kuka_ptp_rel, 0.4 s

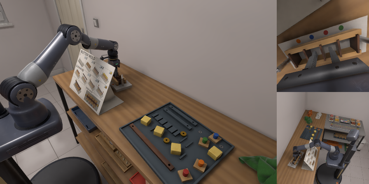R joints -14 66 45 0 70 24, 667 147 60, 0 0 -100, 19 98 0, 41. Torso joints 575. Base. Camera 70 -799 649, 55 61 -57, 74 -67 0

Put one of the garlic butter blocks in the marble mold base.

PTP_REL {A1 0.10, A2 -0.35, A3 0.01, A4 0.01, A5 0.41, A6 -0.11}
GRIP(51.6)
